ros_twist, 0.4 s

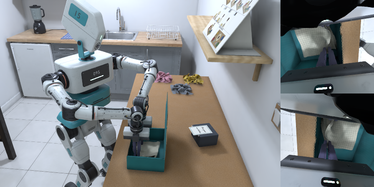R 555 -89 819, 1 1 -100, 81 59 1, 6. L 499 1 819, 1 0 -100, -81 -59 -1, 10. Base. Camera 1177 -765 1673, -59 66 -47, 75 66 0

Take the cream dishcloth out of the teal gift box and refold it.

right_twist: {linear: {x: 0.002, y: 0.002, z: 0.015}, angular: {x: 0.00, y: 0.00, z: 0.00}}
right_gripper: {position: 0.007}
left_twist: {linear: {x: 0.001, y: 0.002, z: 0.013}, angular: {x: 0.00, y: 0.00, z: 0.00}}
left_gripper: {position: 0.005}
cmd_vel: {linear: {x: 0.000, y: 0.000}, angular: {z: 0.000}}
